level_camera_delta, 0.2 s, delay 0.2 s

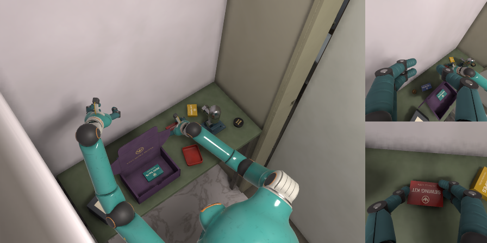R -1 1641 1001, -39 76 53, 74 -8 67, 61, tips 0 -42 145, 12 33 146, -12 40 146. L -249 1157 776, 6 59 81, 100 0 -7, 40, tips 0 29 146, 12 -27 147, -12 -27 147. Base. Camera 1660, 2 85 53, 100 -3 0

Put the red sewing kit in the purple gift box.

R500501500500500500449t500525495i500480496m500474496 L500500500500500500501t500500500i500500500m500500500
